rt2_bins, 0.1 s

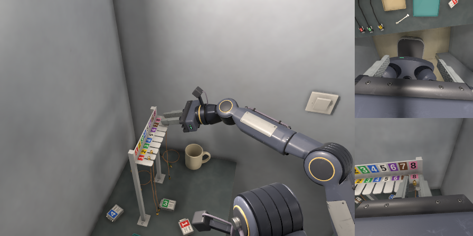R 760 -437 1176, 92 19 -34, 20 -98 0, 22. L 376 -29 1282, 0 0 -100, 0 -100 0, 110. Camera 393 193 1859, 33 -65 -68, -89 -45 -1

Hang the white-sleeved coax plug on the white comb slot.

0 128 128 128 128 128 128 255 128 128 128 128 128 128 0
